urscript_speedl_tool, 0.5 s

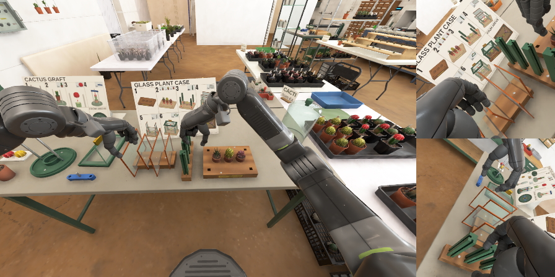R -45 338 333, -1 100 1, -99 -1 12, 23, tips 15 21 124, 15 73 125, 6 43 74, -10 40 66, -21 39 60. L -266 335 306, 0 100 0, -32 0 -95, 48, tips 15 -15 124, 21 -78 126, 4 -78 126, -12 -78 122, -28 -81 109. Base. Head -1 40. Camera 537, 0 69 72, 100 0 0

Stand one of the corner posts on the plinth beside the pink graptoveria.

speedl(in_tool([0.035, 0.079, 0.026, 0.00, 0.01, -0.27]), a=5) # right
rq_move(193) # right
set_thumb([0.000, 0.000, 0.000]) # right
set_index([0.000, 0.000, 0.000]) # right
set_middle([0.000, 0.000, 0.000]) # right
set_ring([0.000, 0.000, 0.000]) # right
set_little([0.000, 0.000, 0.000]) # right
speedl(in_tool([0.000, 0.000, 0.000, 0.00, 0.00, 0.00]), a=5) # left
rq_move(128) # left
set_thumb([0.000, 0.000, 0.000]) # left
set_index([0.000, 0.000, 0.000]) # left
set_middle([0.000, 0.000, 0.000]) # left
set_ring([0.000, 0.000, 0.000]) # left
set_little([0.000, 0.000, 0.000]) # left
set_base([0.000, 0.000, 0.000])
set_head([0.00, 0.00])
